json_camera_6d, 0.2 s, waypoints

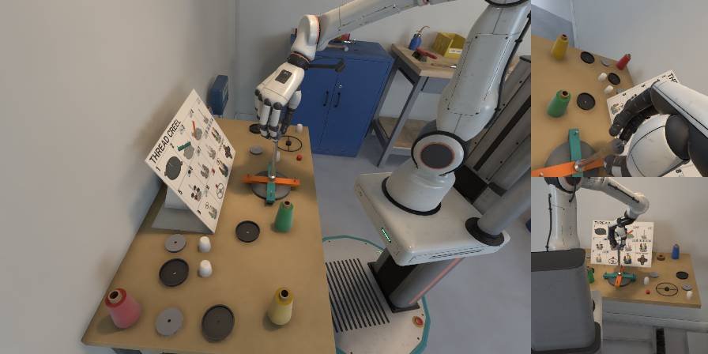R 38 -140 810, -9 73 67, -65 47 -60, 30, tips 22 41 177, 34 92 178, 9 92 178, -14 57 93, -30 55 84. Base. Camera 666, 8 -74 -66
{"arm": {"position": [0.038, -0.140, 0.810], "rotation": [0.755, 0.493, -0.432, -0.649, 0.468, -0.600], "gripper": 0.030, "thumb": [0.022, 0.041, 0.177], "index": [0.034, 0.092, 0.178], "middle": [0.009, 0.092, 0.178], "ring": [-0.014, 0.057, 0.093], "little": [-0.030, 0.055, 0.084]}, "base": [0.000, 0.000, 0.000]}

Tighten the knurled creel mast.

{"arm": {"position": [0.038, -0.139, 0.812], "rotation": [0.953, 0.254, -0.168, -0.293, 0.620, -0.728], "gripper": 0.029, "thumb": [0.022, 0.041, 0.177], "index": [0.034, 0.092, 0.178], "middle": [0.009, 0.092, 0.178], "ring": [-0.014, 0.058, 0.093], "little": [-0.030, 0.055, 0.084]}, "base": [0.000, 0.000, 0.000]}
